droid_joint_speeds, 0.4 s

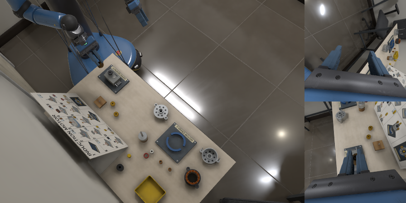R joints -17 -16 122 -17 -62 -158, 480 -151 977, 73 -4 -68, -5 -100 0, 13. L joints -4 -23 120 0 -51 -121, 447 189 929, 71 -5 -70, 56 -56 61, 70. Torso joints 771. Base. Camera 1229 -376 2146, -32 20 -92, 70 71 -9

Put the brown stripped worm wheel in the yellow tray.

[0.00, 0.01, -0.01, 0.00, 0.00, 0.00, 1.00, 0.01, 0.00, -0.01, 0.01, 0.00, -0.01, 0.26, 0.000, 0.065, 0.248, -0.230]
